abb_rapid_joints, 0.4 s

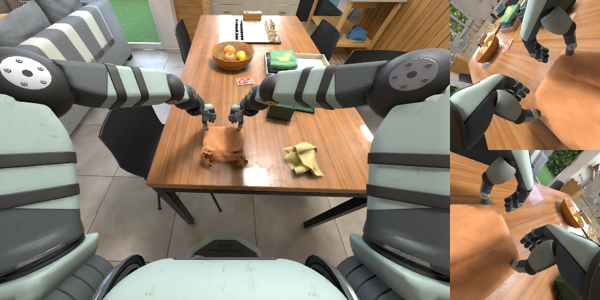R joints 127 11 41 91 28 -8 -25, 577 -44 805, -10 4 -99, 93 37 -7, 36, tips 13 15 104, 17 64 105, 3 64 106, -10 64 102. L joints 128 13 39 92 27 -9 -25, 579 64 806, -10 -5 -99, -94 34 8, 37, tips 13 -15 105, 18 -64 105, 4 -64 105, -10 -64 102. Torso joints 554. Base. Head 0 55. Camera 128 0 1276, 57 0 -82, 0 -100 0
T_ROB_R: MoveAbsJ [127.0,11.4,40.9,91.2,27.6,-8.5,-25.2], vmax, fine, tool0;
T_ROB_R: g_MoveTo 36.5;
T_ROB_R: Set_thumb [12.6,15.0,104.0];
T_ROB_R: Set_index [17.2,63.9,105.1];
T_ROB_R: Set_middle [3.3,64.3,105.7];
T_ROB_R: Set_ring [-10.2,64.4,101.7];
T_ROB_L: MoveAbsJ [128.1,13.3,38.9,92.2,26.8,-8.7,-24.5], vmax, fine, tool0;
T_ROB_L: g_MoveTo 37.1;
T_ROB_L: Set_thumb [12.7,-14.6,104.6];
T_ROB_L: Set_index [17.6,-64.3,105.3];
T_ROB_L: Set_middle [3.5,-64.2,105.0];
T_ROB_L: Set_ring [-10.3,-64.3,102.2];
Set_torso [554.5];
Set_base [0.0,0.0,0.0];
Set_head [0.1,55.1];

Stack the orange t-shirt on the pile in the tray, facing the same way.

T_ROB_R: MoveAbsJ [126.5,11.4,40.8,91.0,27.3,-8.0,-25.3], vmax, fine, tool0;
T_ROB_R: g_MoveTo 36.6;
T_ROB_R: Set_thumb [12.6,14.9,103.9];
T_ROB_R: Set_index [17.2,63.3,105.1];
T_ROB_R: Set_middle [3.3,64.2,104.7];
T_ROB_R: Set_ring [-10.2,64.2,101.6];
T_ROB_L: MoveAbsJ [127.7,13.3,38.8,92.2,26.6,-8.2,-24.6], vmax, fine, tool0;
T_ROB_L: g_MoveTo 37.2;
T_ROB_L: Set_thumb [12.9,-14.1,104.5];
T_ROB_L: Set_index [17.6,-63.6,105.3];
T_ROB_L: Set_middle [3.5,-64.1,105.0];
T_ROB_L: Set_ring [-10.3,-64.1,102.2];
